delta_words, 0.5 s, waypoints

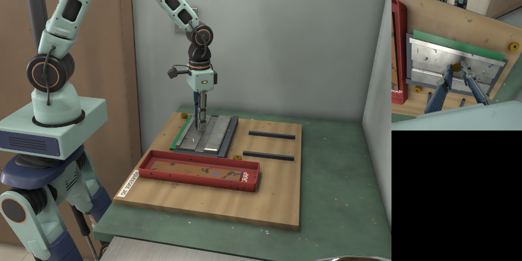R 13 567 1207, 1 100 1, -28 -1 96, 23. Base. Camera 644, 0 44 90, 100 0 0

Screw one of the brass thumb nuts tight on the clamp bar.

R left 1 down 2 cw 67 tipleft 1 close 8 B500500500
